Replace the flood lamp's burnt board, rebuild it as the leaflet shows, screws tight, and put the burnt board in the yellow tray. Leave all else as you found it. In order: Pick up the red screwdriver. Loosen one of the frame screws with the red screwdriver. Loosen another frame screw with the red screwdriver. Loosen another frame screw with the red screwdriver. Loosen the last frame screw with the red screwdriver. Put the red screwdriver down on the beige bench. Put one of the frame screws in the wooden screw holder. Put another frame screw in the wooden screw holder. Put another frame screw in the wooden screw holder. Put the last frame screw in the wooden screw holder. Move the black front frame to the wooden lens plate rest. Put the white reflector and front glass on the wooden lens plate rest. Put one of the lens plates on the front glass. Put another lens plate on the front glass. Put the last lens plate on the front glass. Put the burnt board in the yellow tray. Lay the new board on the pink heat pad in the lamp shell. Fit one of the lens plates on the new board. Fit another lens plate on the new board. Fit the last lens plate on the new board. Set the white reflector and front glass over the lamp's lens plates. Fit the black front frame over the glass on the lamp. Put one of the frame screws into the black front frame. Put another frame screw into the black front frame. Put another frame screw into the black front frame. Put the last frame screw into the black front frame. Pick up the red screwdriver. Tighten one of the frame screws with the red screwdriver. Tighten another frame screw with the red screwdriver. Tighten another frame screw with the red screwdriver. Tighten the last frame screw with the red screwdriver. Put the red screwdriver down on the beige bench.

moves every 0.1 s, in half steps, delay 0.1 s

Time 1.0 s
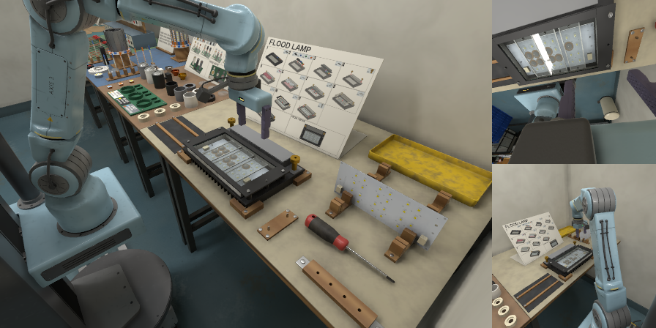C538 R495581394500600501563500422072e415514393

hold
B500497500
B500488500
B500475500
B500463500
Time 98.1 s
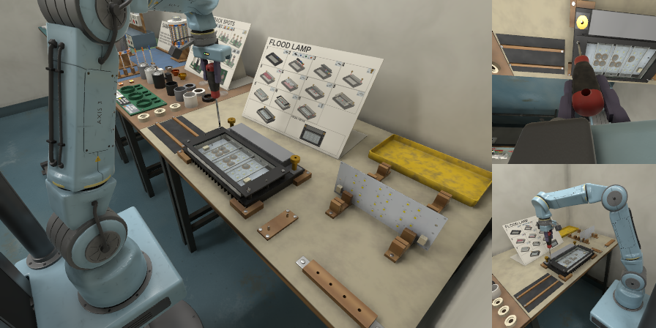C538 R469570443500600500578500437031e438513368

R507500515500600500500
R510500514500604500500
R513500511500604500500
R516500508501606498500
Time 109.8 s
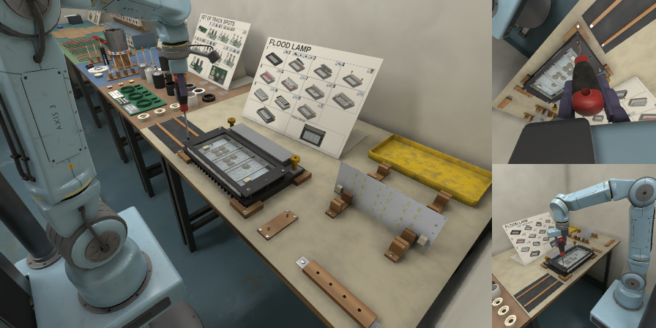C538 R454572421500600499487500599031e423506348

R487494495500594500500
R487498495500594500500
R485500499500592500500
R484500503500594500500
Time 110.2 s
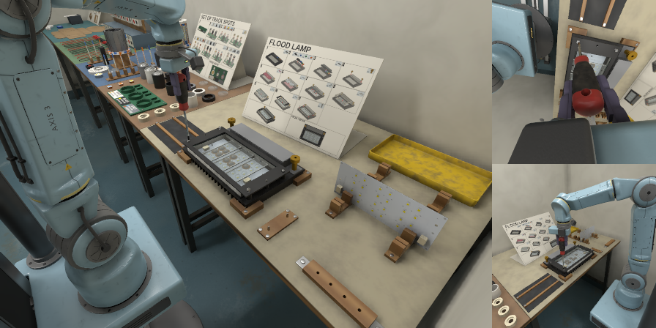C538 R452571420500600500553500585031e421506346

R485500507500592500500
R485498507500592500500
R488500509500592500500
R491500512500592500500
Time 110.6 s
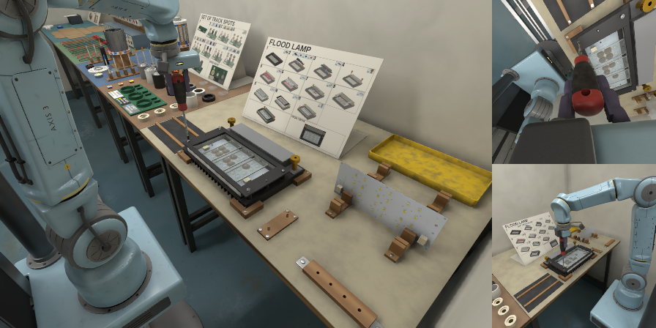C538 R448571421500600500596500529031e420506346

R493500514500592500500
R494500515500594500500
R496500516500594500500
R499500515500592500500
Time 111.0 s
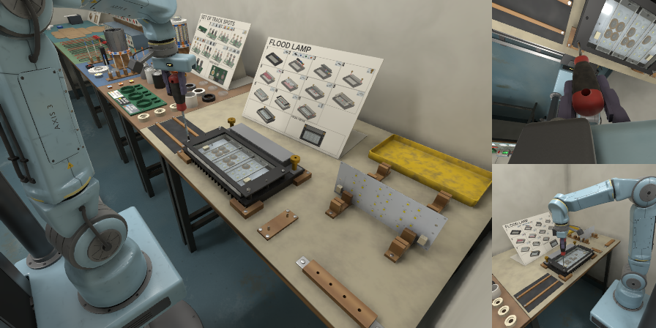C538 R446571423500600500591500459031e421506348

R503500514500596500500
R505500515500596500500
R508500514500598500500
R510500512502596501500
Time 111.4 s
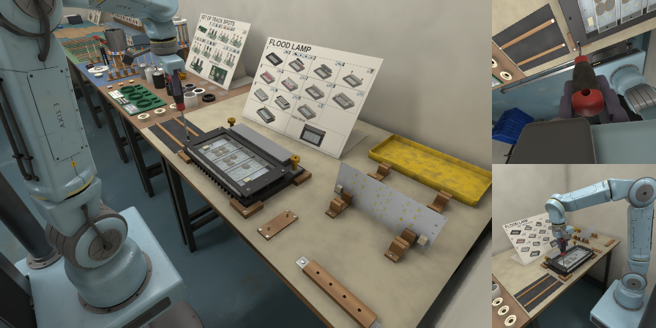C538 R447571427500600500542500409031e423507351

R514500509502596501500
R514500507500600500500
R515500506500602500500
R516500502500602500500
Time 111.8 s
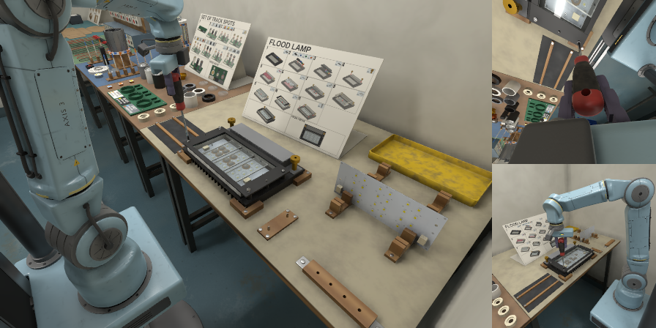C538 R450571429500600500469500405031e424507353

R518500498500600500500
R517504495500600500500
R514508492501600498500
R507508494501554498500
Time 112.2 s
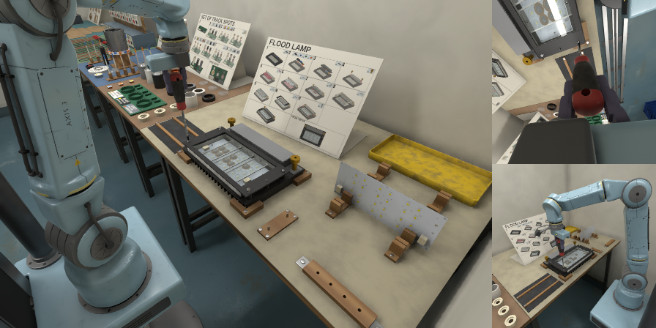C538 R453572429500600500411500454031e425507354

R496506500500474500500
R489504507500416500500
R485504505500400500500
R483504505500396500500
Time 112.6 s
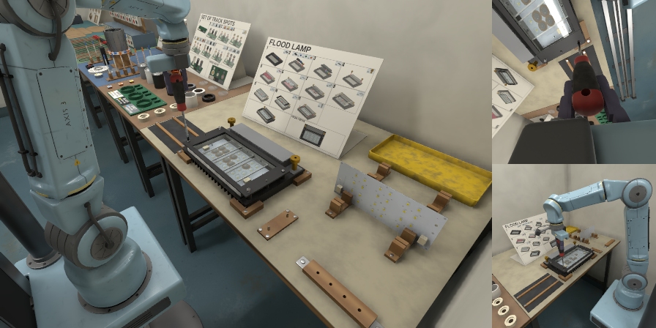C538 R453572429500600500413500450031e425507354

R483504500500396500500
R484504496500394500500
R485504494500396500500
R486504493498398499500
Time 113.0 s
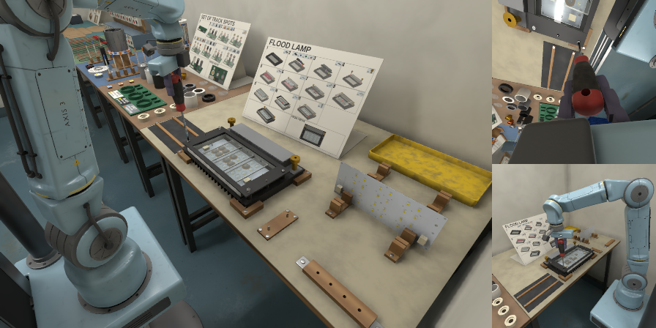C538 R449572429500600501473501404031e424507353

R489504490498400499500
R492504486500402500500
R493504485500400500500
R497504486501402498500
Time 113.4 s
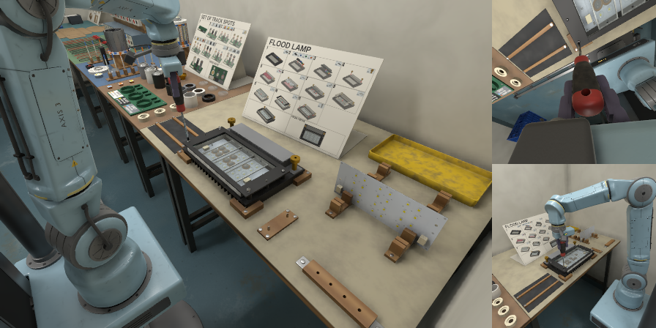C538 R447572426500600500546500411031e423507350

R499504485500402500500
R503504486500404500500
R506504485501404498500
R507504486501404498500
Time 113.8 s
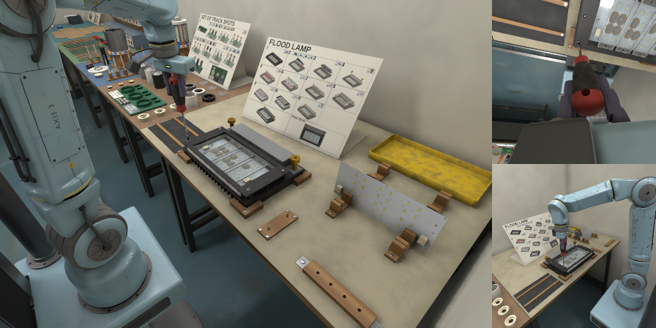C538 R446572423499600500593501464031e421506348

R510504489501404498500
R512504491501406498500
R514504492501404498500
R515504495501404498500
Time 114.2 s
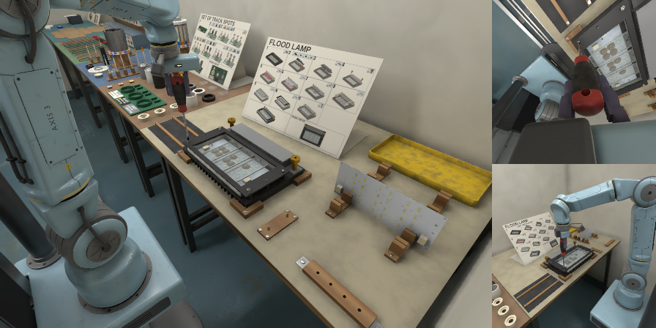C538 R448572420500600500594500533031e421506346

R516504497500404500500
R517504500500404500500
R516504502503404499500
R515504506503404499500
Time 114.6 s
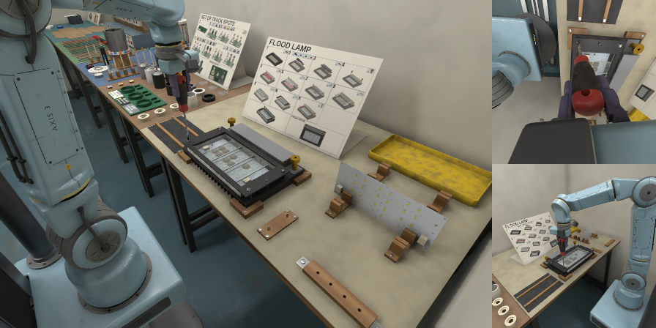C538 R452572420500600499550501587031e421506346

R514504509500400500500
R513504511500406500500
R508504507502438501500
R503504503502476501500
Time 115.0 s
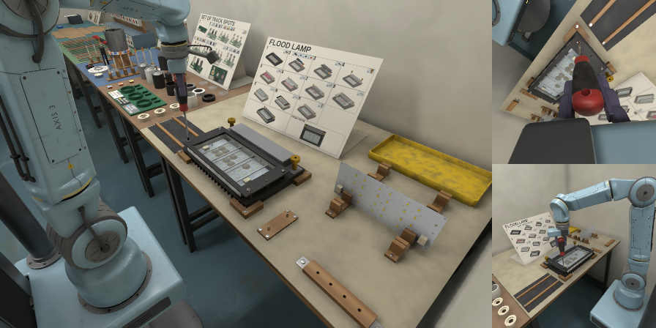C538 R454572421500600499481501598031e423506348

hold
hold
R495498496501540498500
R490494492501580498500
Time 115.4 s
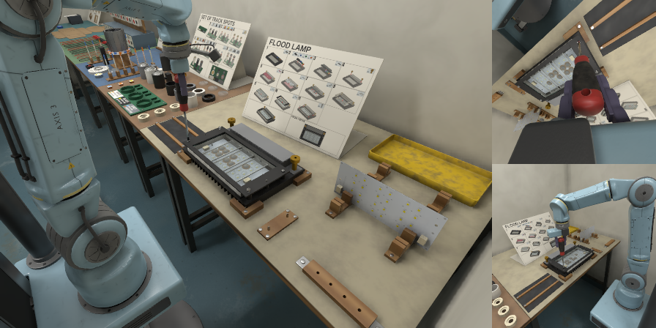C538 R455572421500600500471500596031e423506349

R486492491501592498500
R485494494502596501500
R484498496500594500500
R485500499500592500500
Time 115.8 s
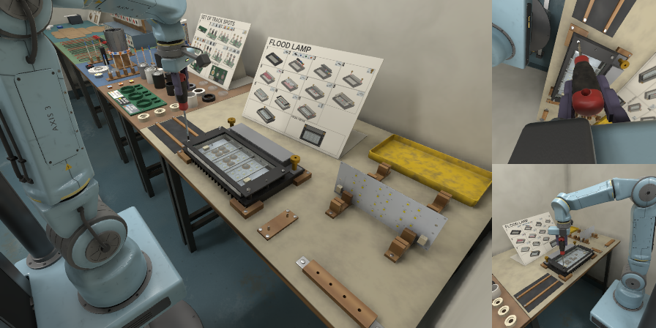C538 R452571420500600500536500593031e421506346

R484500503500592500500
R485500505500594500500
R486500508500594500500
R486500510500594500500
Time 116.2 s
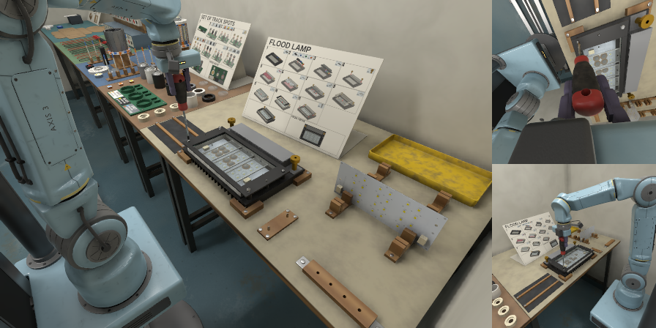C538 R449571420500600500588500548031e420506346

R490500511500594500500
R493500512500594500500
R494500515500594500500
R496500516500592500500
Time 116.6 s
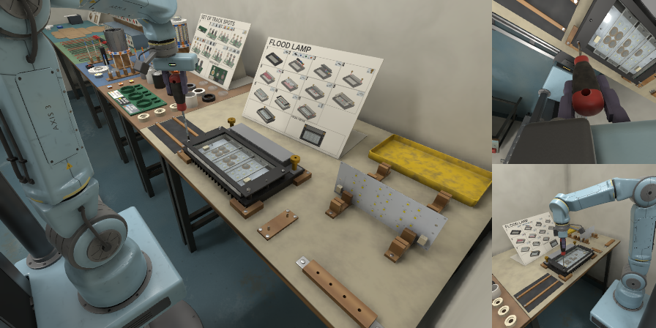C538 R447571422500600500597500478031e421506347

R499500515500592500500
R503500514500594500500
R505500515500596500500
R507500515500598500500
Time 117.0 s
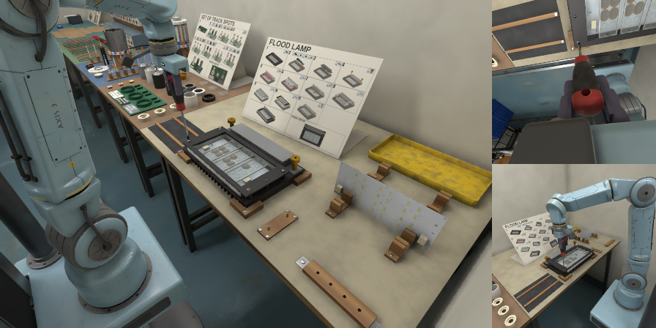C538 R446571426500600500559500420031e422506349

R510500512500596500500
R514500509502596501500
R514500507502598501500
R515500506500600500500
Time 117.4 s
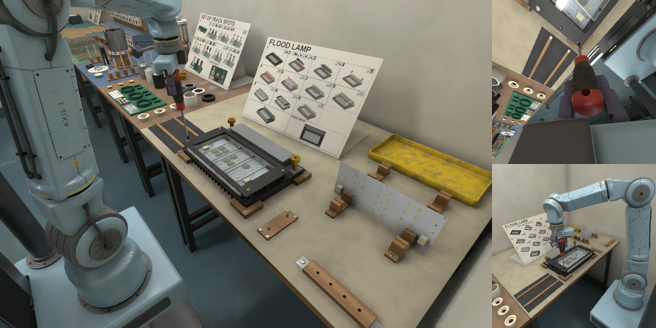C538 R449571428500600500489500401031e424507352

R516500502500600500500
R516498497500602500500
R515502495500600500500
R515510493501602498500
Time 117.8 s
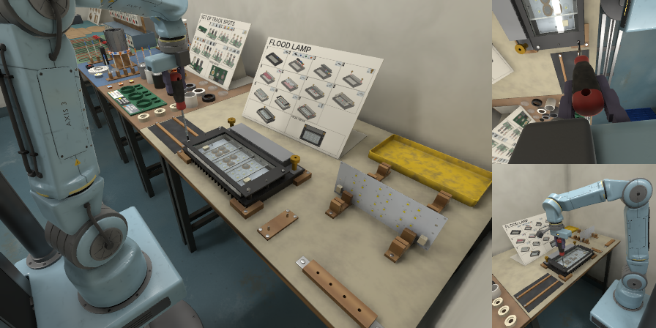C538 R452571429500600500423500436031e425507354

R510510495501562498500
R497506501500480500500
R489504507500422500500
R485504505500400500500
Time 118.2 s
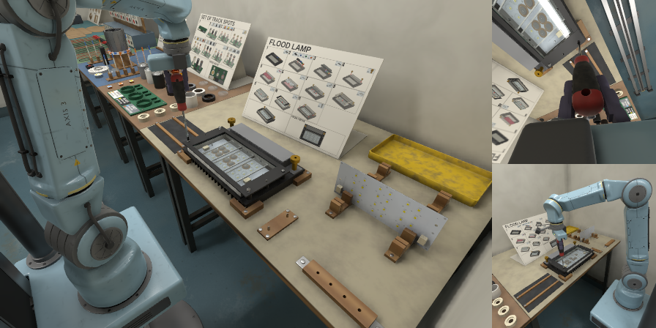C538 R454572428500600500406500467031e425507354

R484504503500398500500
R483504500500396500500
R484504498500396500500
R485504494500396500500
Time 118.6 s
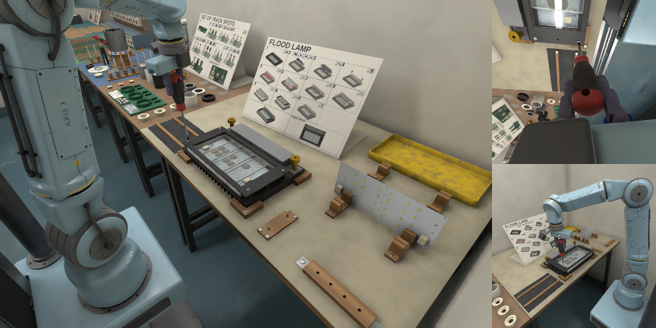C538 R450572429500600500453500412031e425507353

R486504491500398500500
R489504490500400500500
R491504488498400499500
R492504486499398497500
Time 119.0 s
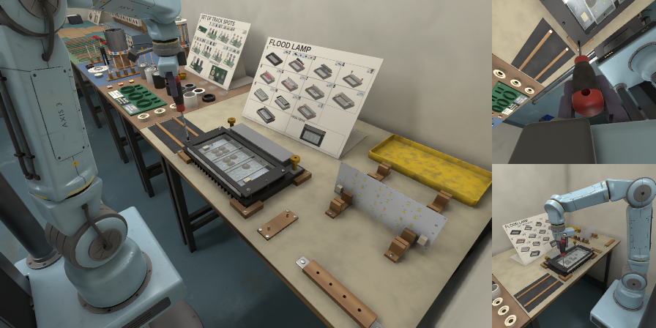C538 R447572427499600500526501403031e423507351

R495504483501402498500
R500504483500402500500
R503504486500404500500
R505504487501404498500
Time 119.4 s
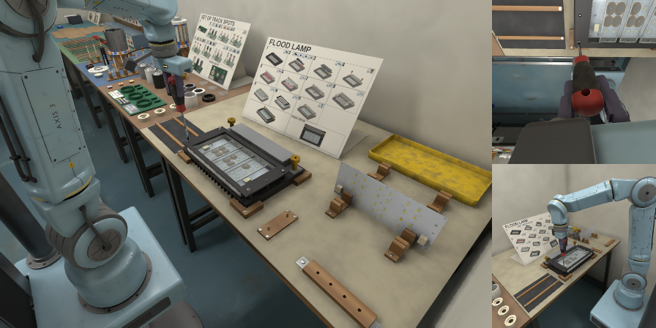C538 R446572424499600500584501446031e422506348

R507504488501404498500
R510504489501404498500
R512504490501406498500
R514504490501404498500
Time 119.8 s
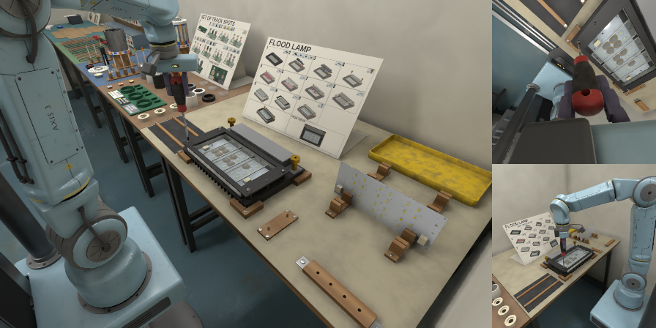C538 R448572421499600500599501514031e421506346

R515504495501404498500
R516504497501402498500
R517504500501404498500
R516504502502404501500
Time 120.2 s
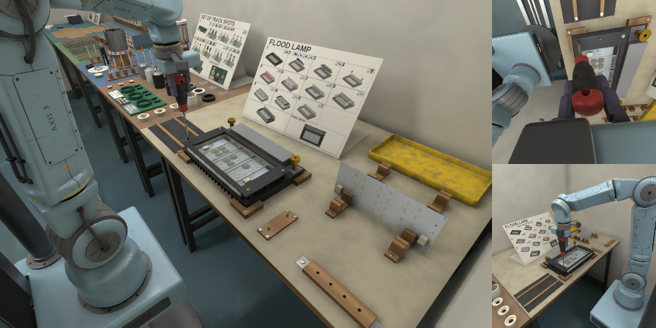C538 R450572420500600499566500575031e421506346

R517504506500404500500
R514504509501402498500
R513504511503402499500
R508504507502434501500
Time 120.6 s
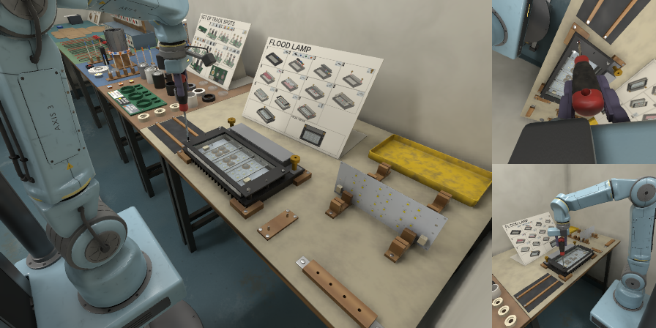C538 R454572421500600499500501600031e422506348

R503504503502474501500
hold
hold
R495498496500538500500
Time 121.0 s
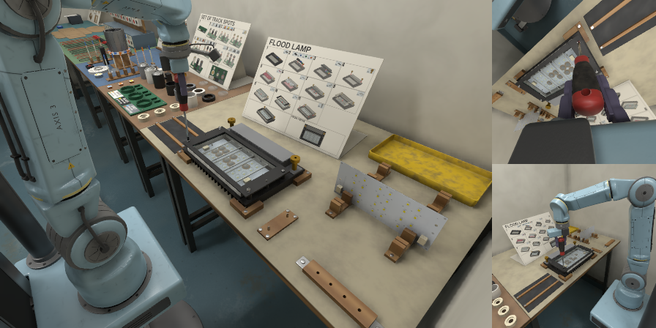C538 R455572421500600500472500596031e423506348

R490494492501580498500
R486492493501594498500
R485494494500596500500
R486498497500592500500
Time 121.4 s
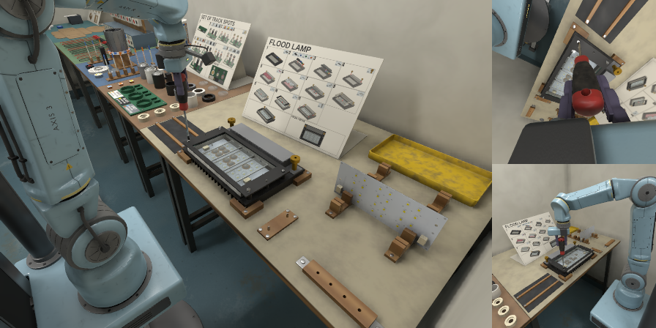C538 R453571420500600500519500598031e422506347

R485500499500592500500
R484500503500592500500
R485500505500592500500
R487500506500592500500
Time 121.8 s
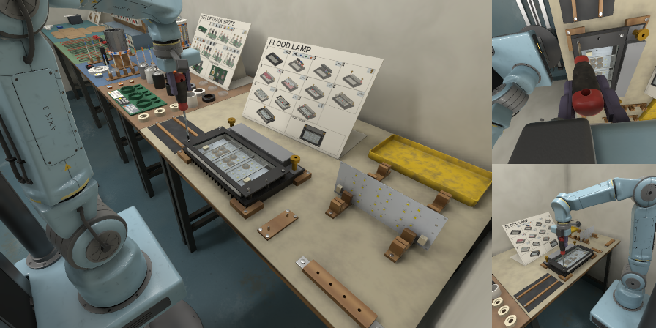C538 R450571420500600500579500562031e420506346

R488500509500592500500
R490500511500594500500
R491500514500592500500
R494500515500592500500
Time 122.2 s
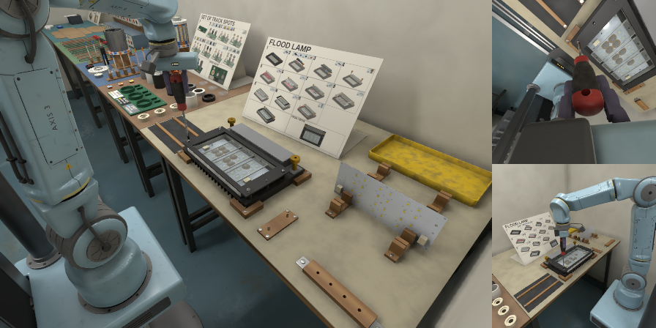C538 R447571422500600500600500495031e421506346

R496500516500594500500
R499500515500594500500
R501500515500594500500
R505500515500596500500
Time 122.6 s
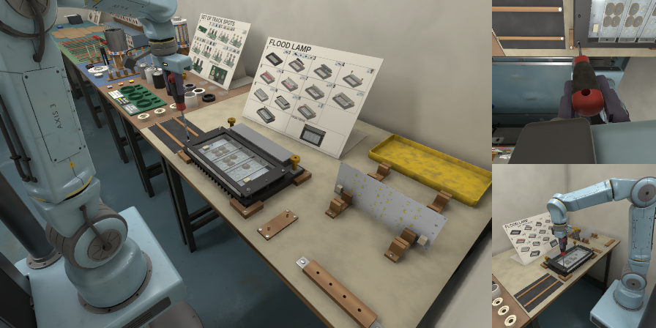C538 R446571425500600500573500432031e422506349

R510500514500596500500
R510500512500596500500
R513500511500598500500
R514500507502598501500
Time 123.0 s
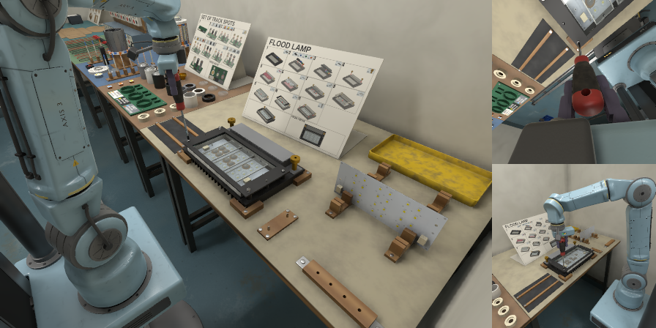C538 R448571428500600500508500400031e424507352

R516500504502600501500
R516498502500600500500
R515500499500600500500
R517504495501602498500
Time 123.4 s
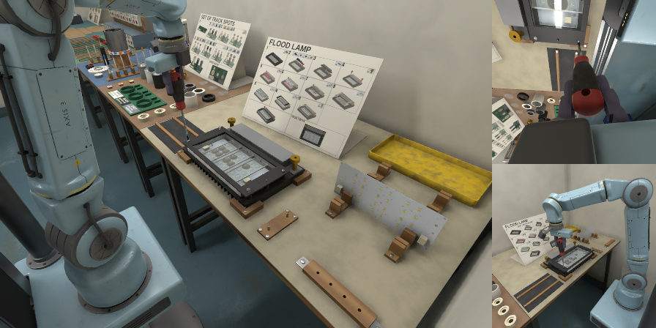C538 R451571429500600500437500422031e425507354

R514508492501600498500
R508508495500562500500
R497506501500480500500
R489504507500420500500
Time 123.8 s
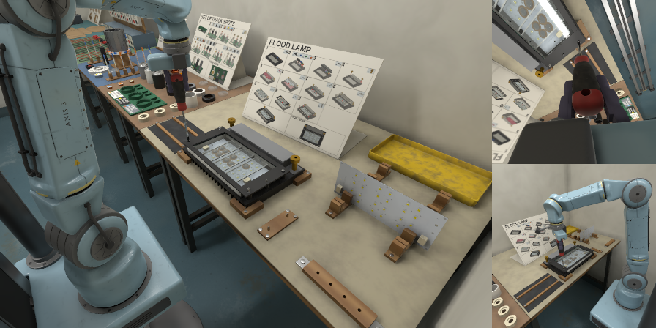C538 R454572428500600500403500477031e425507354

R485504505500400500500
R484504503500398500500
R483504500500398500500
R484504498498396499500
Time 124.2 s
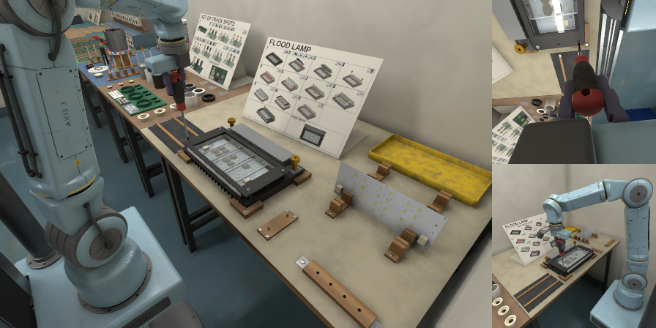C538 R451572429500600500437500422031e425507353

R485504494500396500500
R486504491500398500500
R489504490500402500500
R491504488498400499500
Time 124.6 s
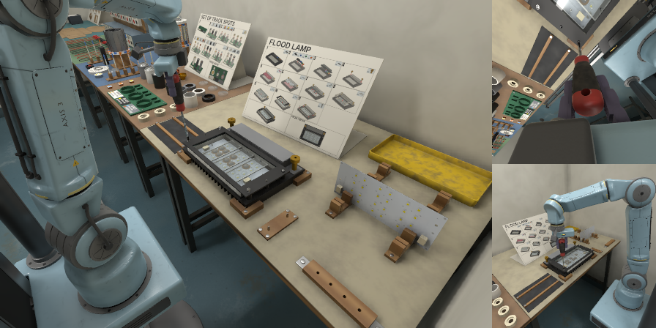C538 R448572428500600501509501400031e424507352

R494504487498400499500
R497504484501402498500
R500504483501404498500
R502504484501404498500
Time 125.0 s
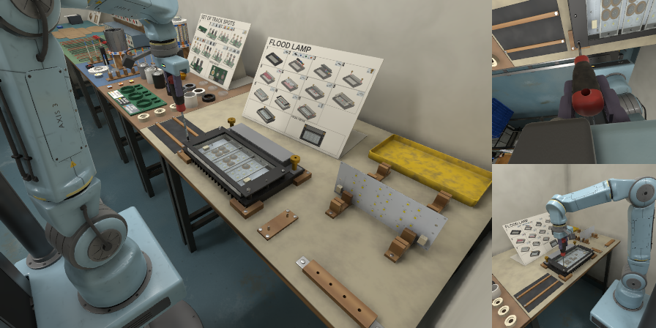C538 R446572425500600500573500432031e422506349

R505504487499406497500
R507504488501404498500
R510504489501404498500
R512504490501406498500
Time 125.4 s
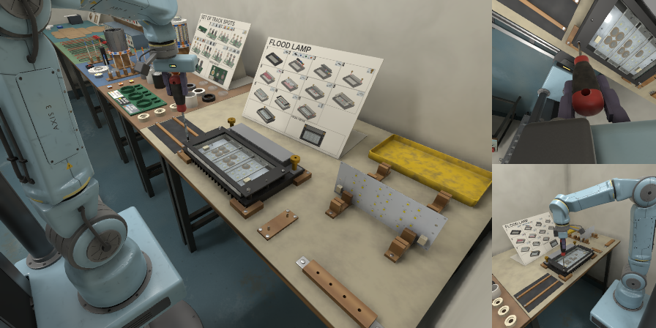C538 R447572422500600500600500497031e421506346

R514504492501404498500
R515504495501402498500
R516504497500404500500
R517504500500406500500
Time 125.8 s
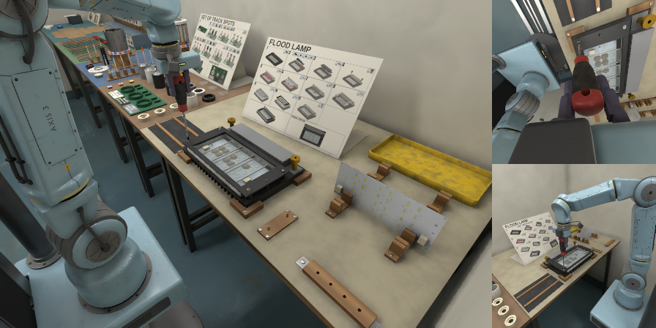C538 R450572420500600500578500563031e421506346

R516504502502404501500
R515504506503404499500
R514504509501402498500
R513504511500402500500
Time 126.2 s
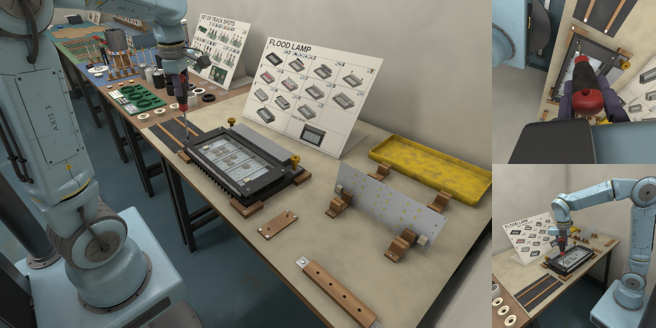C538 R453572420500600500519500598031e422506347

R510504508502434501500
R503504503502474501500
hold
hold
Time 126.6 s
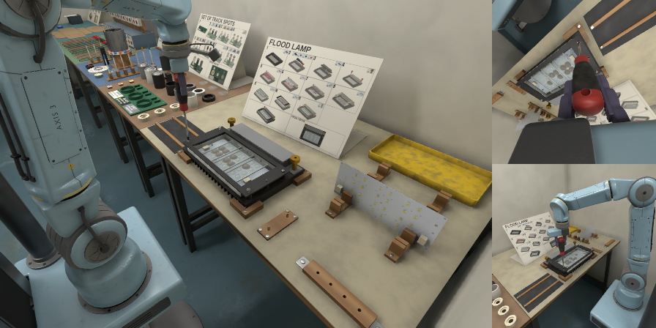C538 R455572421500600500472500596031e423506348

R495500496501538498500
R490494492501580498500
R486492491503594499500
R485494494503596499500
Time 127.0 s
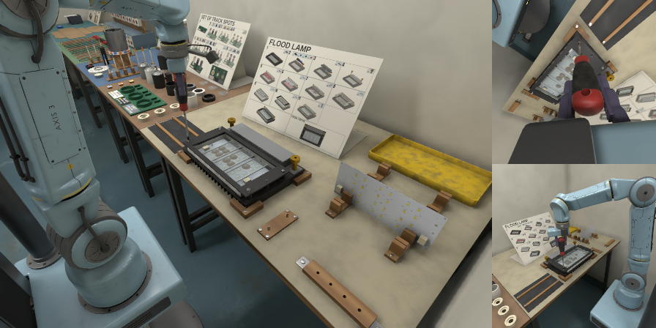C538 R454571421500600499500501600031e422506347

R484498496500592500500
R485500501500594500500
R485500501500594500500
R486500503500594500500
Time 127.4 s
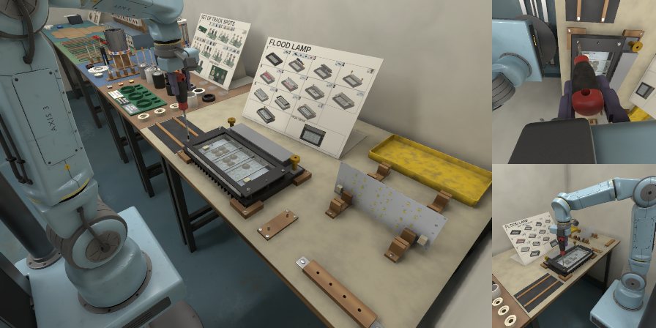C538 R451571420500600500566499575031e420506346

R486498508500594500500
R488498510500594500500
R490500511500592500500
R491500514500594500500
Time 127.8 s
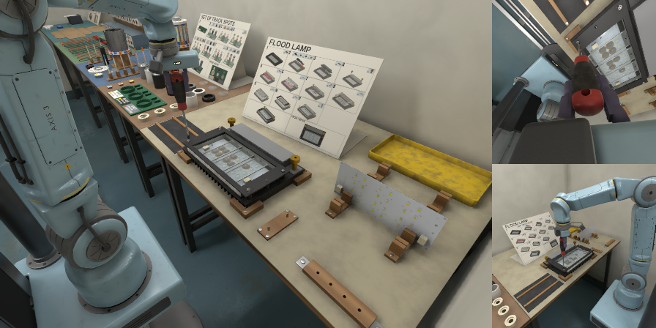C538 R448571421501600500599499514031e420506346

R494500515500592500500
R499500515500590500500
R499500515500594500500
R501500515502596501500
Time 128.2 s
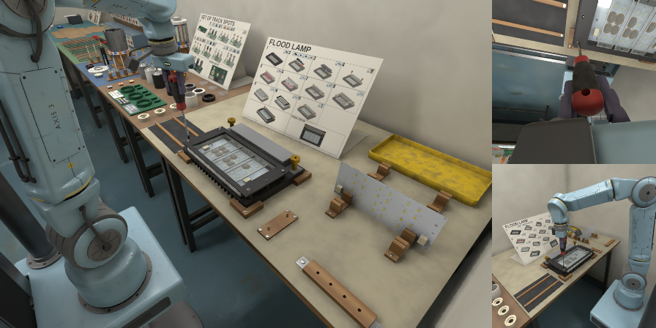C538 R446571424501600500584499446031e422506348

R505500517502596501500
R508500514500596500500
R510502512500596500500
R514500509500598500500
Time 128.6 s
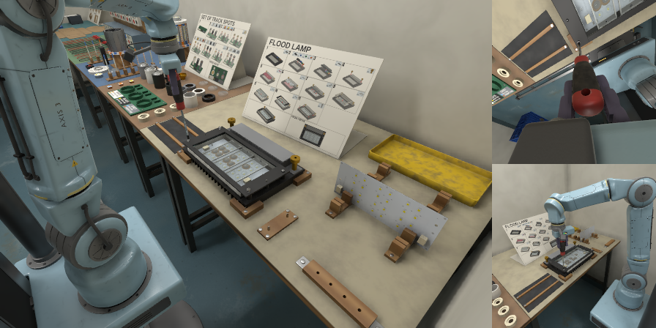C538 R447571427500600500527500404031e423507351

R514500507500600500500
R515500506500602500500
R516500502502600501500
R518500498502602501500
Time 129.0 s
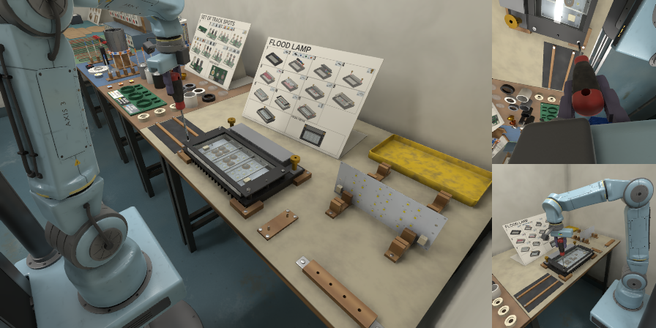C538 R450571429500600500453500412031e425507353

R517502495501602498500
R515508493500602500500
R508510495500562500500
R497506501500480500500
